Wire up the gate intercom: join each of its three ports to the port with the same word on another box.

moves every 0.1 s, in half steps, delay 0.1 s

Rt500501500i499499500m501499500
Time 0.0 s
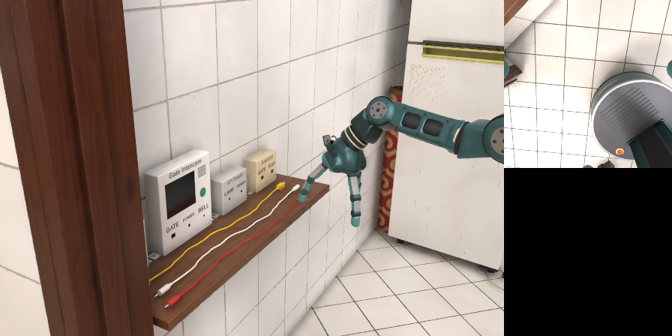C521 R548629518494599509598508481148t500416653i573542653m427542653e616571464

Rt500506500i492496501m508496501
Rt500525506i476486506m524486506
Rt500536507i476486505m524486505
Rt500536504i476486503m524486503
Rt500540497i476486500m524486500
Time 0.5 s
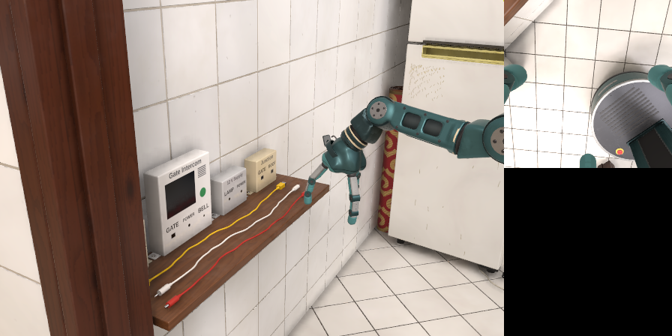C521 R548629518494599509598508481110t500437658i555532657m445532657e616571464

Rt500541489i476486498m524486498
Rt500540483i480489496m520489496
Rt500537476i486492495m514492495
Rt500531472
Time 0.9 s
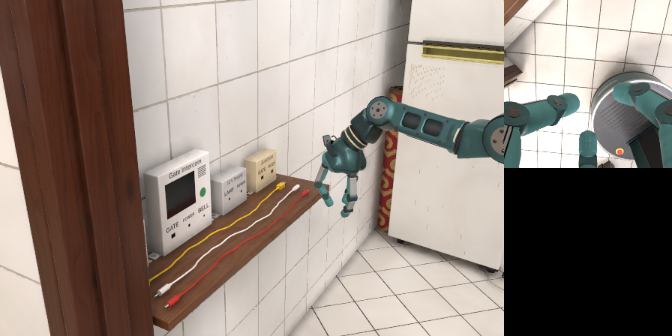C521 R548629518494599509598508481034t500488649i528516656m472516656e616571464

Rt500525476
Rt500519479
Rt500512483
Rt500506487
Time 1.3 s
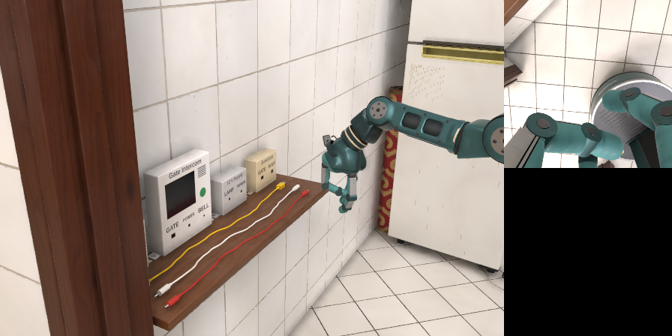C521 R548629518494599509598508481031t500524619i521512652m479512652e616571464

R503500503t500502492
R512502510503498494500t500500495
R528504524507492490500t500499497
R545506540510488485500t500499498
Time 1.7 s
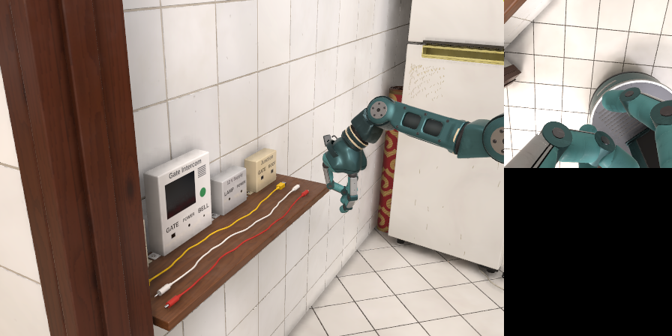C521 R549629519496599510598506482035t500530606i521512652m479512652e616571464

R565508552514484476500
R582508561515478472500
R595508567514474468500
R605506569514470465500t500500501
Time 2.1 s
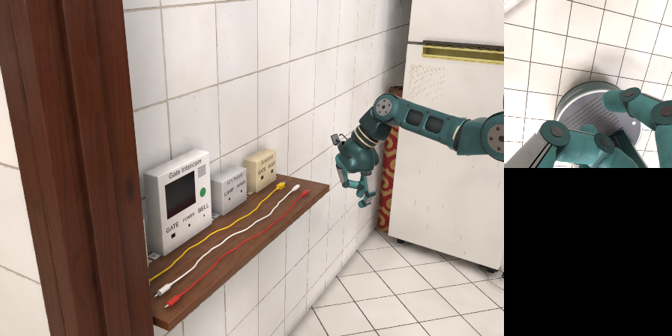C521 R563631530509598520600492494034t500529603i521512652m479512652e616571466

R613504564510464464500
R618502559504462463500t500501501
R617500552501460466500t500501502
R613500542498460469500
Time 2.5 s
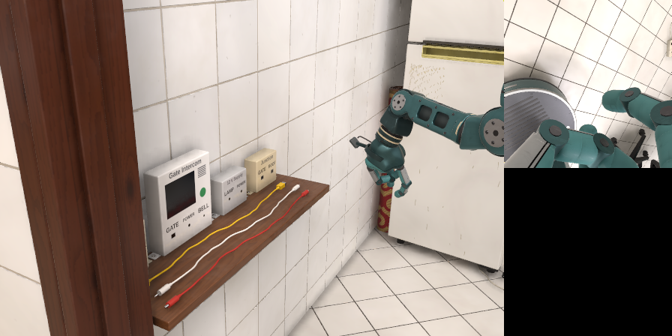C521 R588632545527591531592466518034t500529604i521512652m479512652e618570471

R605500530492460474500
R596500520489462480500
R585500511488466484500
R572502504486472488500
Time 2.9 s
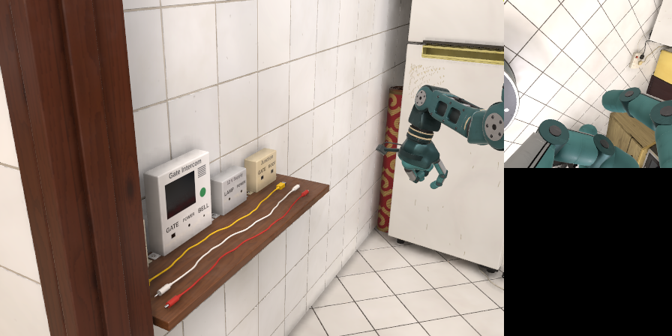C521 R612632552533587537575452546035t500530606i521512652m479512652e621570475

R557502499488476493500
R541502497490482495500
R527500497494488497500
R514500498497494497500
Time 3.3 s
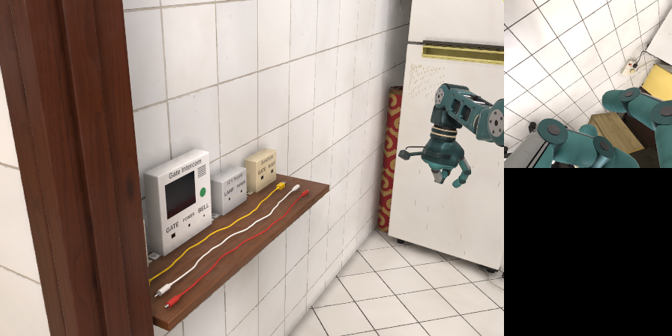C521 R625632552532588535562453563035t500530606i521512652m479512652e624569478

hold
hold
hold
B504500502
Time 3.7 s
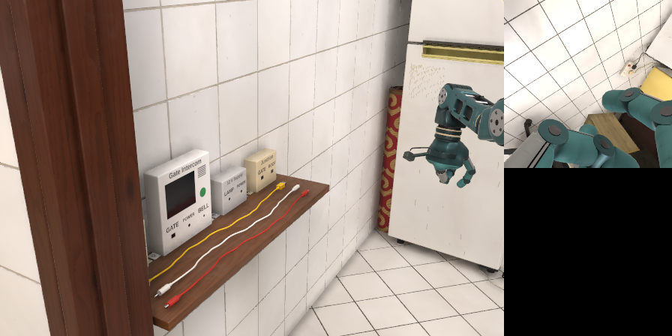C521 R627632552532588535559453565035t500530606i521512652m479512652e624569478

B514500505
B526500510
B537500514
B546501519
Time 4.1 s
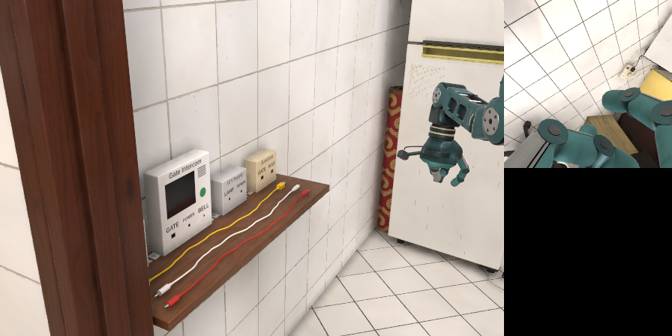C521 R621632554531588536559453566035t500530606i521512652m479512652e619569480

B553501522
B559501522
B563501523
B565502526
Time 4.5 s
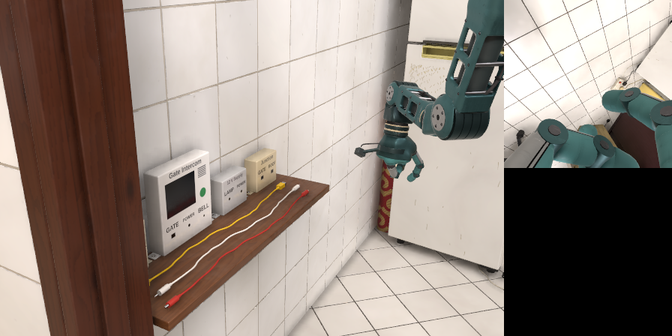C521 R593632564529588537554453569035t500530606i521512652m479512652e597569489

R497500500 B564502525
B562501522
B557501520
B551501520
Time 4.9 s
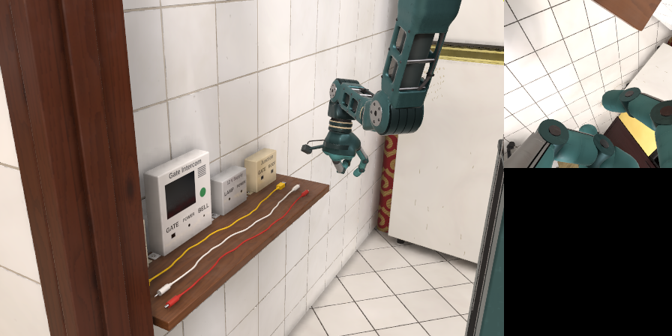C521 R559633572526588539549453573035t500530606i521512652m479512652e568569498

B542501517
B532501512
B522501508
B511500503
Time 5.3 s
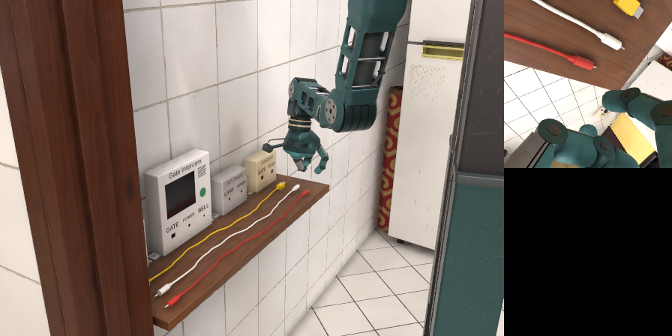C521 R535633577524588541545453576035t500530606i521512652m479512652e548569503

hold
hold
hold
hold
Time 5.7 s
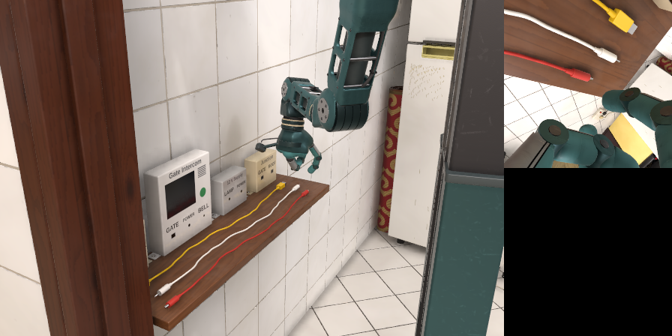C521 R532632577524588541545453576035t500530606i521512652m479512652e545569504

hold
hold
hold
hold
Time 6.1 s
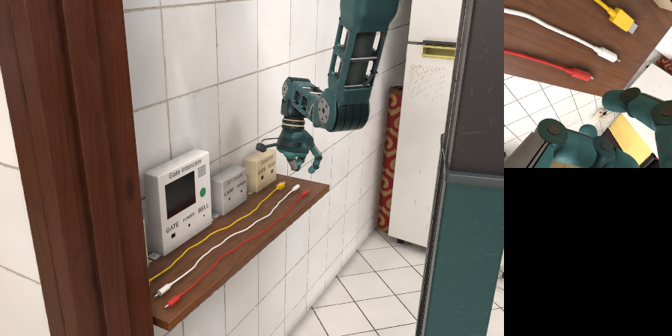C521 R532632577524588541544453576035t500530606i521512652m479512652e545569504

hold
R501514504
R501530510500502500500
R501534513
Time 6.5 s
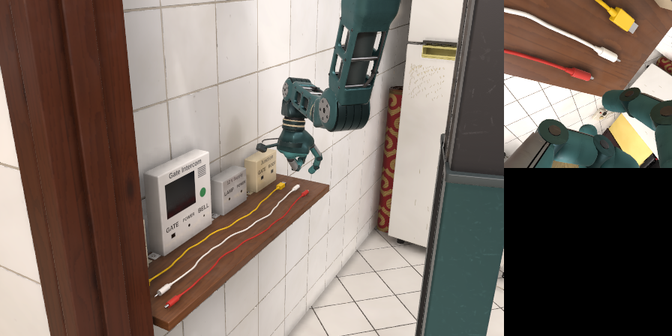C521 R532634577524588541544453576035t500530606i521512652m479512652e545569504

R501530513500502500500
R501518507
hold
hold
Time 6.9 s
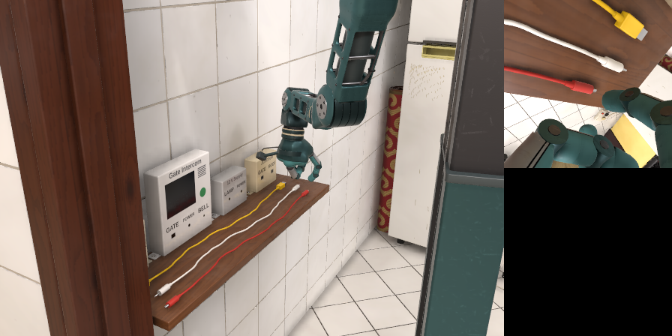C521 R533640580525588540546453576035t500530606i521512652m479512652e545568507

R499512499
R500528500
R500536500
R500538500
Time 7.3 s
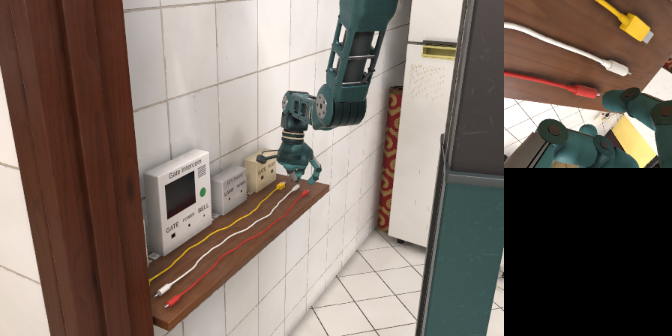C521 R533643579524588540546453576035t500530606i521512652m479512652e544568508

R500536500
R500530500
R500516500
hold
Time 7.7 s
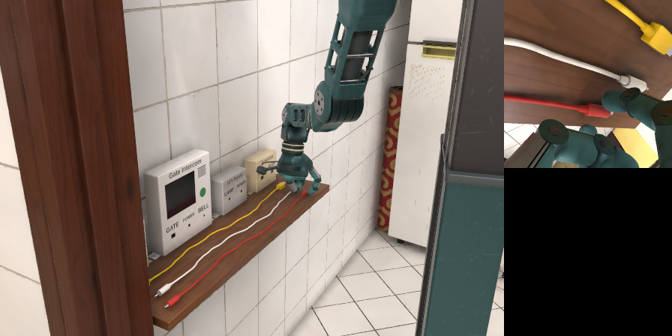C521 R533651580525588540546453575035t500530606i521512652m479512652e544566511

hold
R501498499
R500496500
R500496500
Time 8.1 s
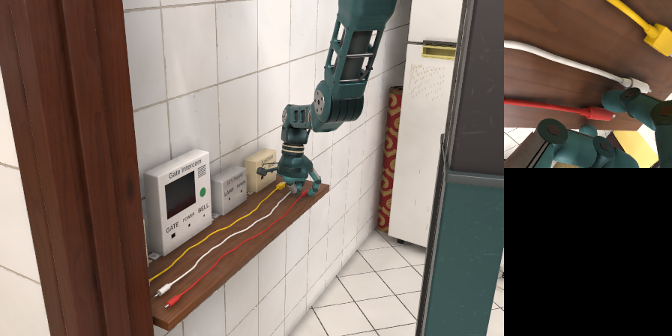C521 R533651579524588540546453576035t500530606i521512652m479512652e544566511

hold
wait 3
R500502500
hold
hold
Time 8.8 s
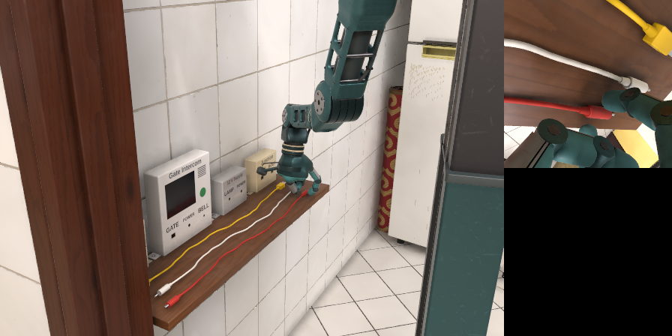C521 R533651579524588540546453576035t500530606i521512652m479512652e544566511

hold
hold
Ri492495500m508495500
Ri481489491m519489491
Ri480488489m520488489
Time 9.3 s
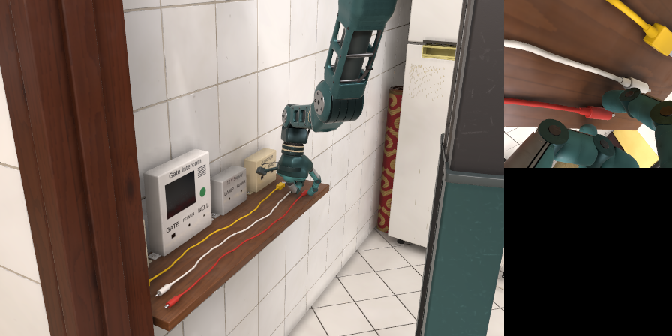C521 R533651580524588540546453576033t500530606i519511653m481511653e544566511

Ri480489487m520489487
Ri481489486m519489486
R499506496499500501500i482489485m518489485
R499508496i482490485m518490485
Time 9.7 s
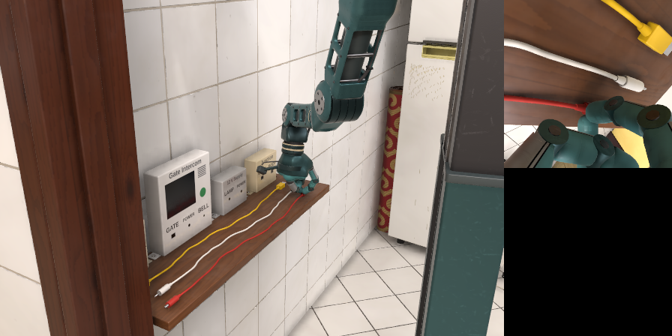C521 R533650580524588541546452575012t500530606i505503646m493504647e544566511

Ri484491488m517490487
Ri487492491m515491490
Ri488493492m514492491
hold
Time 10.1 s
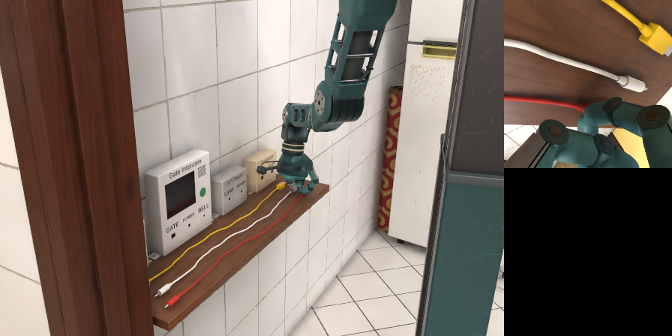C521 R533650580524588541546453575011t500530606i504503645m494503646e544567511

Ri488493492m514492491
Rt500500499
hold
hold
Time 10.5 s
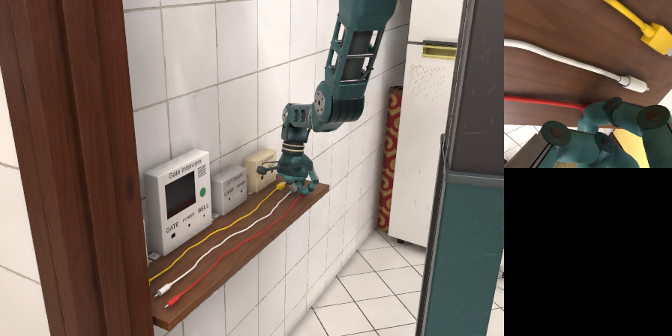C521 R533650579524588541546453575012t500530606i504503645m494504646e544567511

Rt500500501
Ri488493492
hold
Ri516509507m486508506
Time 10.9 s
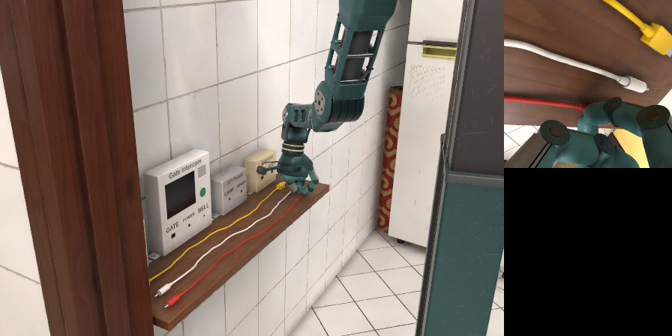C521 R533650579524588541546453575012t500530606i504503645m494504646e544567511

hold
hold
Rt500500499i522513507
Ri511506504
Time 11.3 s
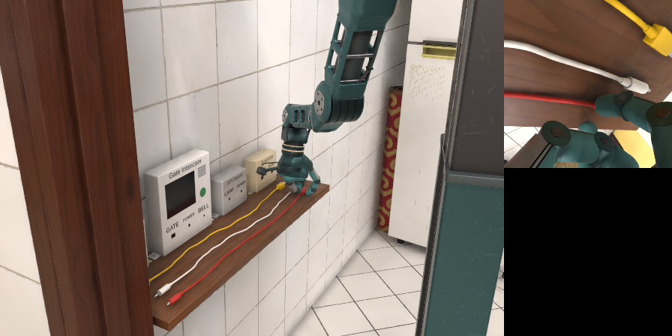C521 R533651579524588540546453576030t500530607i517510651m482510652e544567511

Ri502501501
Ri494497499
Ri493496498
Rt500500501
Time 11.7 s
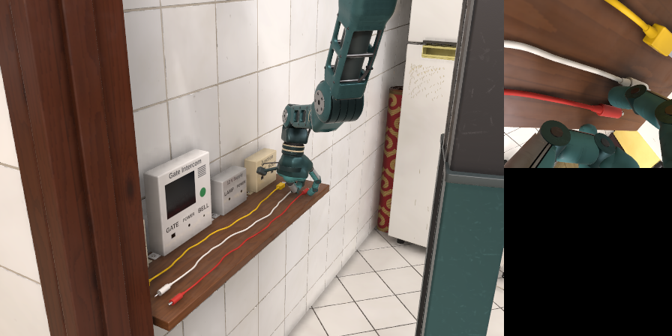C521 R533651580524588540546453576038t500530605i525514654m480512652e544566511

hold
hold
R500490500
R500476500
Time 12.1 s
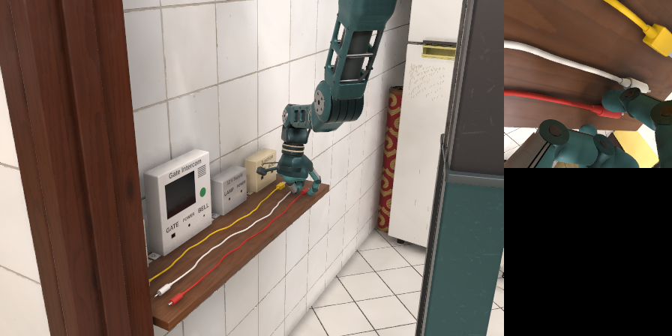C521 R533651580524588540546453576035t500530606i521512652m480512652e544566511

R501464499
R501458499
R500466500
R500476500
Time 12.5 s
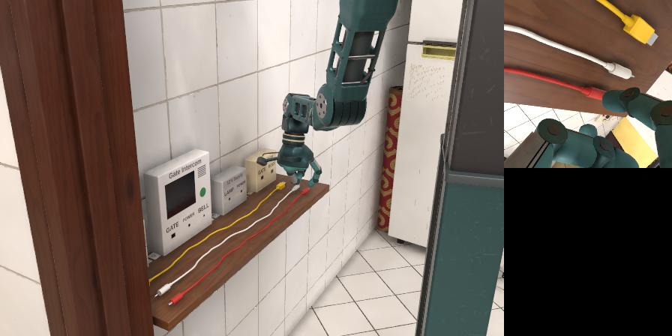C521 R533643579524588540546453576035t500530606i521512652m480512652e545568508

R500486500
hold
hold
hold
R501512507500502500500
